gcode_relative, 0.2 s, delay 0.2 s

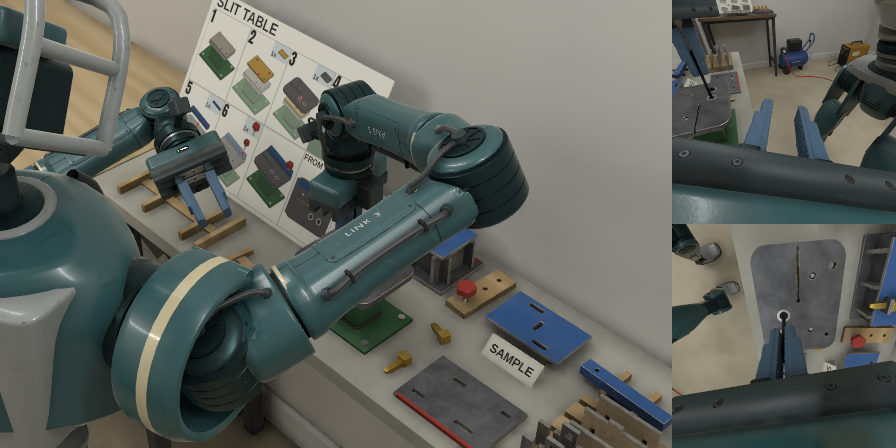R 464 -135 160, 1 0 -100, 99 -11 1, 4. L 410 54 166, -54 -81 -23, -78 58 -23, 26. Base. Camera -498 -694 1070, 67 40 -62, 52 -86 0

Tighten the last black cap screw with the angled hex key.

T1 G91 G1 X1.1 Y-0.9 Z1.4 A0.0 B0.2 C19.8 S0.2
